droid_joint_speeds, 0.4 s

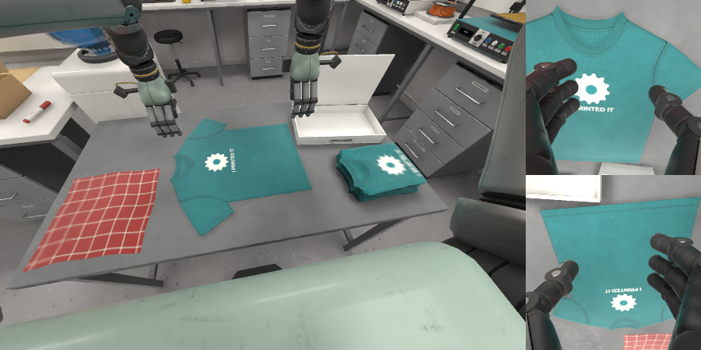R joints 134 21 -133 83 -71 42 -36, 597 -205 994, 0 0 -100, -100 0 0, 72, tips 0 -46 145, 23 44 147, 0 44 147, -23 44 147. L joints 123 19 -127 74 -75 36 -41, 631 195 949, 0 0 -100, 100 0 0, 73, tips 0 46 145, 23 -44 147, 0 -44 147, -23 -44 147. Torso joints 602. Base. Head -10 55. Camera 125 -13 1318, 56 -10 -82, -17 -98 0

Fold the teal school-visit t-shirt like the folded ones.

[-0.26, -0.18, -0.07, -0.36, 0.11, 0.00, -0.09, 0.42, 0.000, 0.000, 0.000, 0.000, 0.000, 0.000, 0.000, 0.000, 0.000, 0.000, 0.000, 0.000, -0.17, -0.10, -0.07, -0.24, 0.09, 0.00, -0.08, 0.42, 0.000, 0.000, 0.000, 0.000, 0.000, 0.000, 0.000, 0.000, 0.000, 0.000, 0.000, 0.000, 0.000, 0.000, 0.000, 0.000, 0.00, 0.00]
